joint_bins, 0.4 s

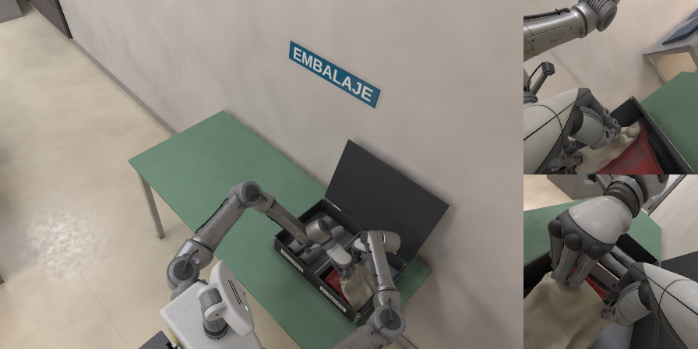R joints 79 33 -70 66 102 -69 -47, 754 -83 136, 3 -20 -98, 0 98 -20, 0, tips 16 38 135, 25 54 136, 5 55 136, -11 51 132. L joints 90 37 -114 86 23 21 58, 649 -83 136, 7 -36 -93, 0 93 -36, 0, tips 17 -44 134, 26 -53 135, 5 -51 135, -11 -51 132. Torso joints 722. Base. Camera -144 -363 1603, 47 47 -75, 72 -69 2

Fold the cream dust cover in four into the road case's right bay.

126 124 128 124 127 130 129 0 128 128 128 128 128 128 128 128 128 128 128 128 130 128 123 128 127 128 130 0 128 128 127 128 128 128 128 128 128 128 128 128 128 128 128 128
